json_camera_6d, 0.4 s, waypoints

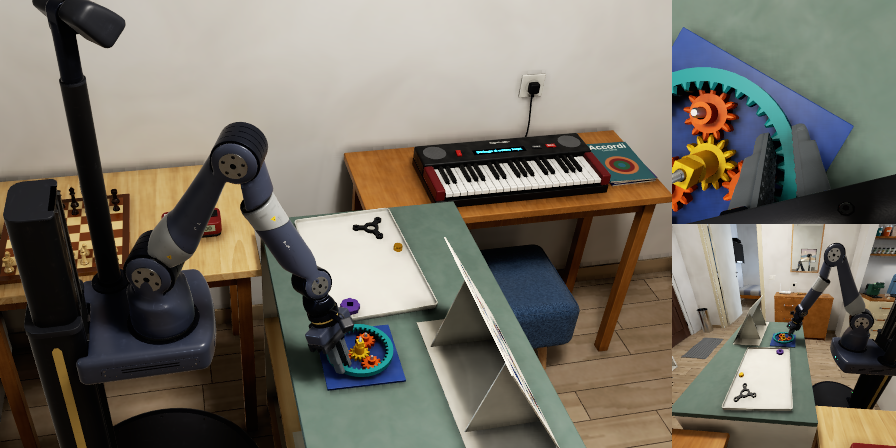R 15 316 1797, 30 87 40, -55 50 -67, 16. Base. Camera 1378, 3 -80 -61
{"arm": {"position": [0.015, 0.316, 1.797], "rotation": [0.777, 0.019, -0.629, -0.553, 0.497, -0.669], "gripper": 0.016}, "base": [0.000, 0.000, 0.000]}

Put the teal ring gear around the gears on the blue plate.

{"arm": {"position": [0.015, 0.323, 1.802], "rotation": [0.777, 0.018, -0.629, -0.553, 0.499, -0.668], "gripper": 0.001}, "base": [0.000, 0.000, 0.000]}
